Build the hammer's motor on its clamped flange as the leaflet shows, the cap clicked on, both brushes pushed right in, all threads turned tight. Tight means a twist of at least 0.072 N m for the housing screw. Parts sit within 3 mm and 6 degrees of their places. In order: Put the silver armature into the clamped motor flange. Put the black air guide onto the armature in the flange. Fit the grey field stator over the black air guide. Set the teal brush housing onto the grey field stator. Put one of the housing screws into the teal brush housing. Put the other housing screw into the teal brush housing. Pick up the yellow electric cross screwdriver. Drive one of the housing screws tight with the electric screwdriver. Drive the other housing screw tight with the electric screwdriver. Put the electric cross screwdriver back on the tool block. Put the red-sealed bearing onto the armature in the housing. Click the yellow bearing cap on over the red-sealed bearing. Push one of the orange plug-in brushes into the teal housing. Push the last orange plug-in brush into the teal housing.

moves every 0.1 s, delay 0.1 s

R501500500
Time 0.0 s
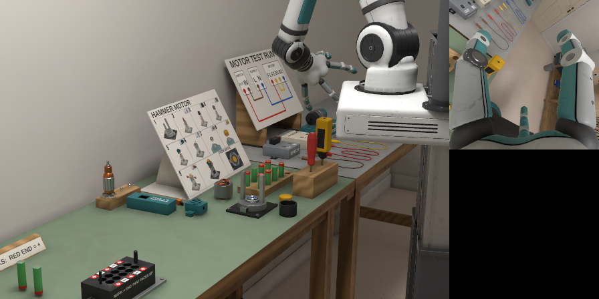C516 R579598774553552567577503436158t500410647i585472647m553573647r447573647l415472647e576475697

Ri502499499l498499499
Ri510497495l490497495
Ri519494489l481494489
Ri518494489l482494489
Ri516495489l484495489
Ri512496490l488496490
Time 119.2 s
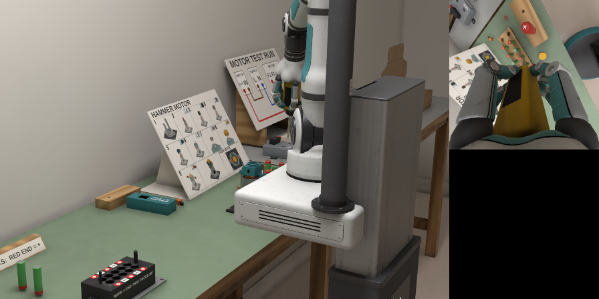C516 R549610757498594533447527419039t500472645i525492645m515523645r486523645l475493645e557513644

R465503461486500500500
R466508464483500499500
R469514468480500498500i449514446m476455452r524455452
R477518477483500498500
R487520488489500499500
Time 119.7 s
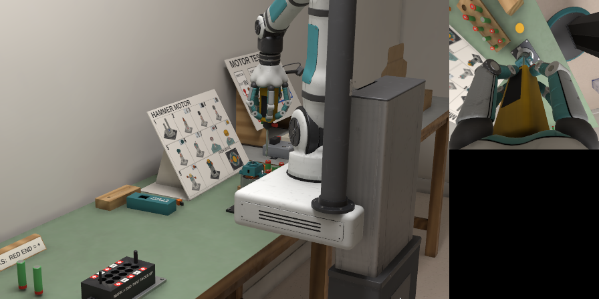C516 R532615737500600507448506415039t500472645i525492645m515523645r486523645l475493645e558513641

R496514495
R500505498
hold
hold
Rm477455453r523455453l551515444
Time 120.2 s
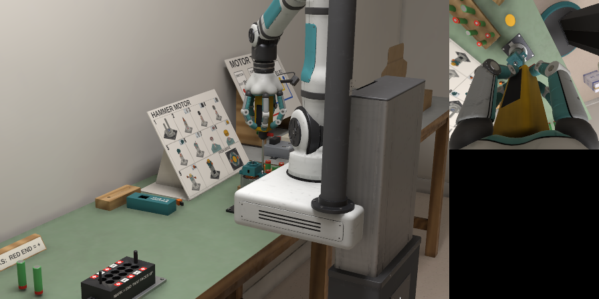C516 R530620735500600500447501415038t500472645i525492645m515522645r486523645l475492645e557513647

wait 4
R501500501
hold
Rm478455454r522454454
R500499500
hold
hold
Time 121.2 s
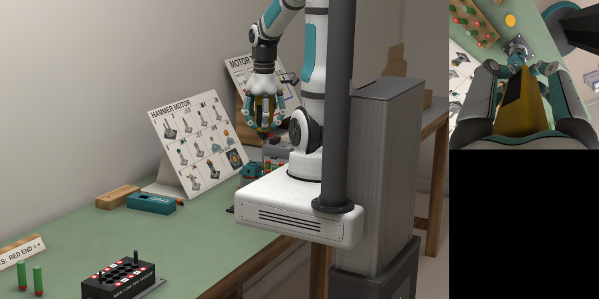C516 R530620735500600500447500415038t500472645i525492645m515522645r485522645l475492645e557513647

R500500500
R500502499
R500504499
R500504500i449515445r521454455l551516443
R500504500
R501503500m479455455
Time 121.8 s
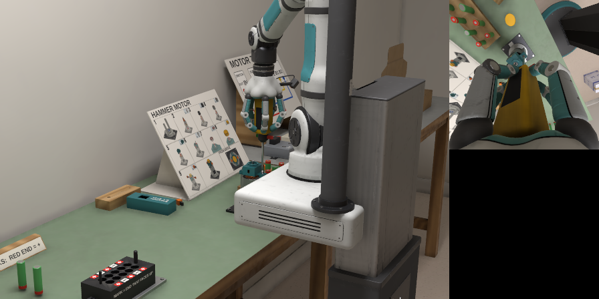C516 R529622735500600500448501415038t500472645i525492645m515522645r485522645l475492645e556513648

R501503500
R500505500
R500506500
hold
hold
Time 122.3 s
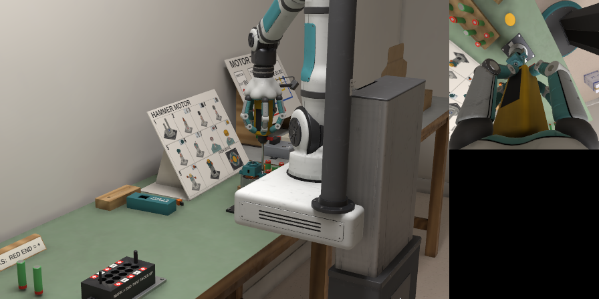C516 R529623735500600500448501415038t500471645i525491645m515522645r485522645l475492645e556513649

R501506500m480455456r520454456
hold
hold
hold
R500506500
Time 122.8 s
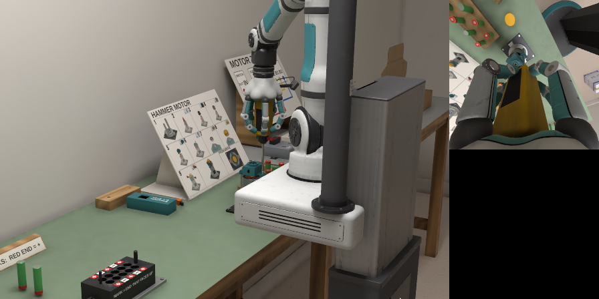C516 R529623735500600500448500415038t500471645i525491645m515522645r485522645l475492645e556513649

hold
R501506500
Rm481454457r519454457l551516442
R501506500
hold
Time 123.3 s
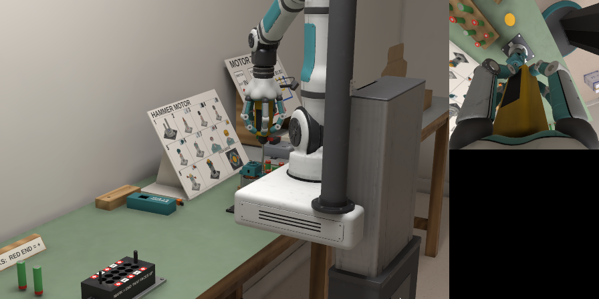C516 R529624735500600500448500415038t500471645i525491645m515522645r485522645l475492645e556513649

R500506500
hold
hold
R501506500
hold
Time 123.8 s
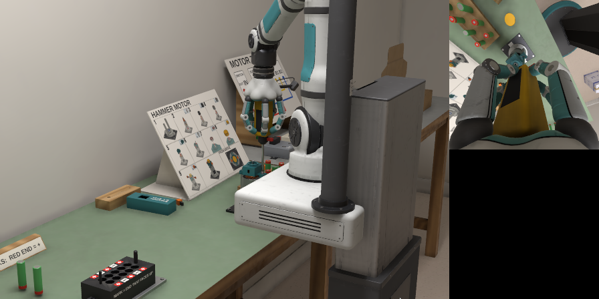C516 R529624735500600500448500415038t500471645i525491645m515522645r485522645l475492645e556513649

R501506500
Ri449515444m482454458r518454458
R500506501
hold
R501506500
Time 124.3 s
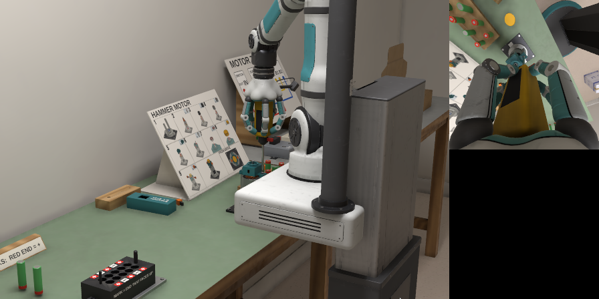C516 R529624735500600500448500415039t500471645i525491645m515522645r485522645l475492645e556513649

R501507500
hold
Ri450517448m470458448r530458448l550516446
hold
hold
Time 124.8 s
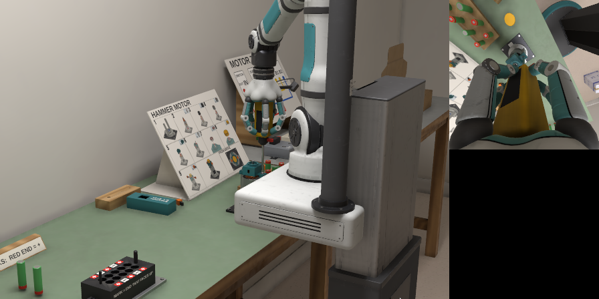C516 R529624735500600500448500415039t500471645i525490645m516521645r486522645l475492645e556513650

R500506500m469458448r524456450l551513447
hold
Ri450519447r519454452l550509449
R501506500500501500500
Ri450521447r516453453l550507450
